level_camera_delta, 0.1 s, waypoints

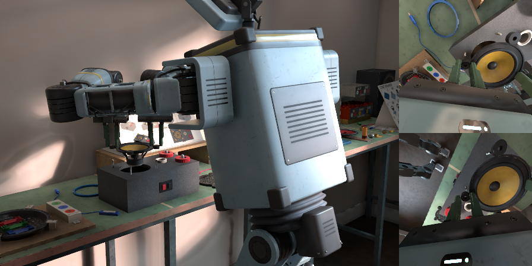R -147 372 1542, 0 100 0, -100 0 5, 21. L -296 375 1548, 0 100 1, 100 0 -6, 21. Base. Camera 576, 0 22 98, 100 0 0

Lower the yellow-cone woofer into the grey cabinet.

R500525500500499500479 L501526499499500500480 B499500500
